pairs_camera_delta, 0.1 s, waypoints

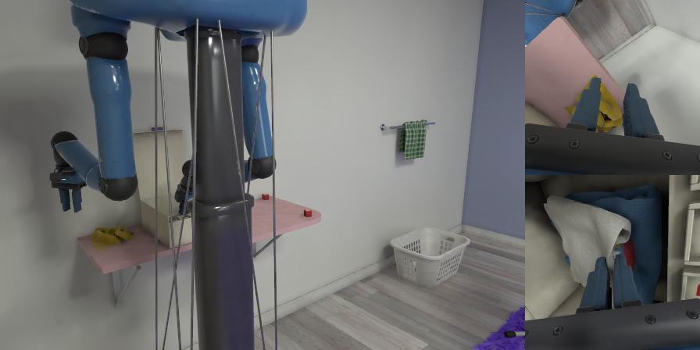R -330 158 1552, -26 80 53, 55 58 -60, 10. L -648 110 1267, -3 96 27, -99 -7 13, 30. Base. Camera 556, -1 -98 -21

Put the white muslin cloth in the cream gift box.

R: position x=-1 y=+1 z=+0 rotation rx=-1.3 ry=+0.2 rz=-1.1 grip=+3 | L: position x=+0 y=+0 z=+0 rotation rx=-0.1 ry=+0.0 rz=+0.0 | base forward=+0 left=+0 turn_left=+0.0
